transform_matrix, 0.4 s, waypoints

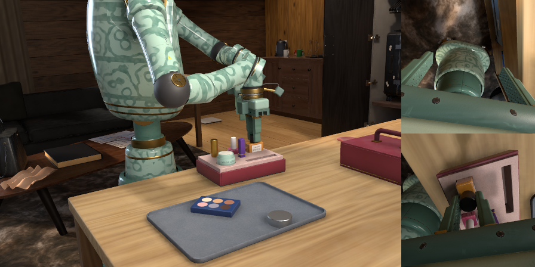R 355 -246 93, 2 -1 -100, 37 -93 1, 25. L 347 24 113, 0 0 -100, 0 -100 0, 110. Base. Camera 184 -1395 394, 1 97 -24, 100 -2 -5
right matrix: 0.928 0.373 0.015 0.355 0.373 -0.928 -0.005 -0.246 0.012 0.011 -1.000 0.093; gripper: 0.025
left matrix: 1.000 0.000 0.000 0.347 0.000 -1.000 0.001 0.024 0.000 -0.001 -1.000 0.113; gripper: 0.110
base: 0.000 0.000 0.000

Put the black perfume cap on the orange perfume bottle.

right matrix: 0.927 0.374 0.009 0.354 0.374 -0.927 -0.006 -0.247 0.006 0.009 -1.000 0.107; gripper: 0.000
left matrix: 1.000 0.000 0.000 0.347 0.000 -1.000 0.001 0.023 0.000 -0.001 -1.000 0.114
